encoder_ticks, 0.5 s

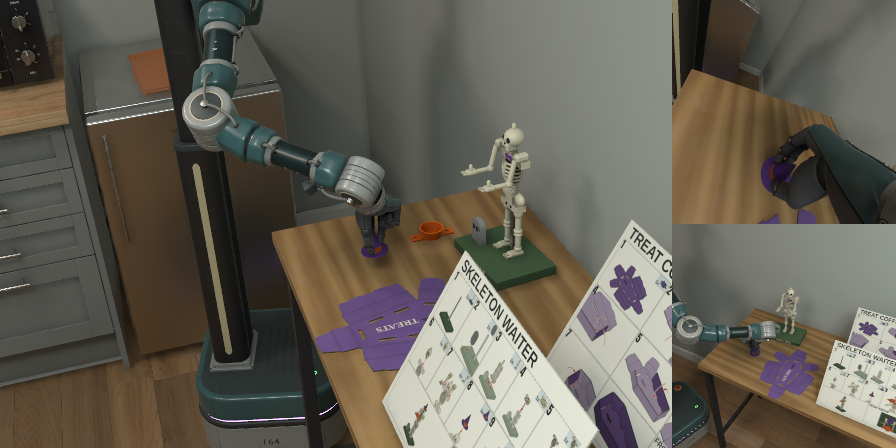R joints -14 56 17 70 95 -88 -106, 319 -504 890, 1 0 -100, 26 97 0, 20, tips 15 26 124, 24 61 126, 6 62 125, -10 41 57, -21 41 52. Torso joints 840. Base. Camera 356 -2111 1903, -6 86 -51, 100 2 -8
1884,2686,2244,2845,3130,1047,846,20,15,26,124,24,61,126,6,62,125,-10,41,57,-21,41,52,840,0,0,2048

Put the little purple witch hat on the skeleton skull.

2067,2750,2172,2854,3166,1012,1045,5,16,42,120,23,53,123,6,56,122,-11,42,56,-22,42,51,839,0,0,2048
